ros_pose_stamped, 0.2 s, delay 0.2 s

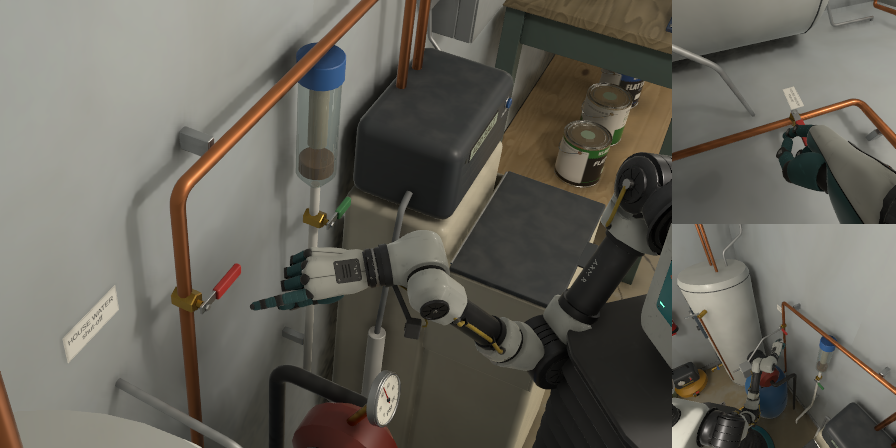R 582 -268 1052, 63 -48 -61, 78 34 53, 0, tips 33 78 94, 29 110 121, 6 41 64, -10 38 59, -22 37 55. Camera 861 698 2138, -26 -69 -68, -95 30 5
pose: {position: {x: 0.5822, y: -0.2684, z: 1.0523}, orientation: {x: 0.576, y: 0.688, z: 0.018, w: 0.440}}
gripper: {position: 0.0000}
thumb: {thumb_x: 0.0332, thumb_y: 0.0778, thumb_z: 0.0943}
index: {index_x: 0.0287, index_y: 0.1100, index_z: 0.1213}
middle: {middle_x: 0.0057, middle_y: 0.0406, middle_z: 0.0637}
ring: {ring_x: -0.0096, ring_y: 0.0379, ring_z: 0.0589}
little: {little_x: -0.0219, little_y: 0.0373, little_z: 0.0548}

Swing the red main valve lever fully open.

pose: {position: {x: 0.6068, y: -0.2865, z: 1.0613}, orientation: {x: 0.560, y: 0.673, z: -0.028, w: 0.482}}
thumb: {thumb_x: 0.0332, thumb_y: 0.0777, thumb_z: 0.0943}
index: {index_x: 0.0287, index_y: 0.1094, index_z: 0.1214}
middle: {middle_x: 0.0057, middle_y: 0.0406, middle_z: 0.0636}
little: {little_x: -0.0212, little_y: 0.0370, little_z: 0.0548}
